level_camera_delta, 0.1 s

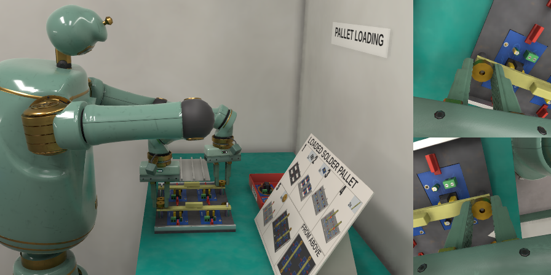R -127 556 1236, 0 100 -1, -100 0 -6, 23. L 55 556 1410, 0 100 0, -97 0 -23, 24. Base. Camera 611, 0 28 96, 100 -1 0

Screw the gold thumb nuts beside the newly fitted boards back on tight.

R501500502501556499477 L500500500500556500476 B500500500
